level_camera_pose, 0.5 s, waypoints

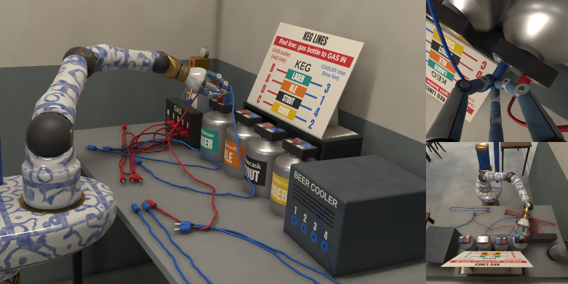R 70 472 1866, 91 39 15, -20 10 97, 5, tips 0 -15 148, 0 4 145, -12 3 148. Base. Camera 1478, 2 33 94, 100 -6 0
R517618716591539515480510597005t500500500i500500500m500500500 B500500500

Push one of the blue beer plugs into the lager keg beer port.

R518618717591539516479509597022t500496499i517506502m497506499
